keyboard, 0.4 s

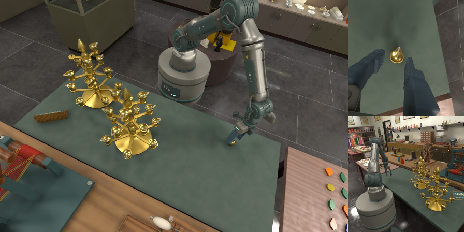R 406 815 481, 2 100 3, 89 -3 45, 50. Base. Camera 878, 7 81 59, 100 -9 0

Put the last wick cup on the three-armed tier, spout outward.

> f2
